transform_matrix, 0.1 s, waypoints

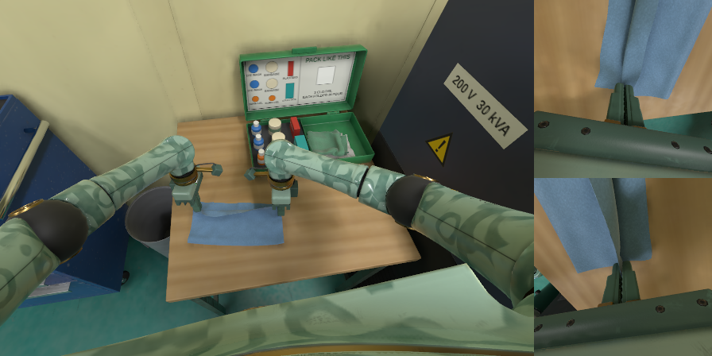R 411 -119 34, -21 0 -98, 95 -23 -20, 2. L 473 125 35, -20 -1 -98, -95 23 20, 2. Base. Head -11 56. Camera 105 -14 687, 55 -11 -83, -20 -98 0
right matrix: 0.223 0.952 -0.211 0.411 0.973 -0.229 -0.003 -0.119 -0.052 -0.205 -0.977 0.034; gripper: 0.002
left matrix: -0.227 -0.952 -0.204 0.473 -0.972 0.233 -0.006 0.125 0.053 0.197 -0.979 0.035; gripper: 0.002
base: 0.000 0.000 0.000
head: -0.199 0.980

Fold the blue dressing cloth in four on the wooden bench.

right matrix: 0.224 0.952 -0.207 0.411 0.973 -0.229 -0.003 -0.118 -0.051 -0.201 -0.978 0.032; gripper: 0.004
left matrix: -0.227 -0.951 -0.209 0.474 -0.972 0.233 -0.004 0.124 0.053 0.202 -0.978 0.033; gripper: 0.004
base: 0.000 0.000 0.001
head: -0.182 0.978
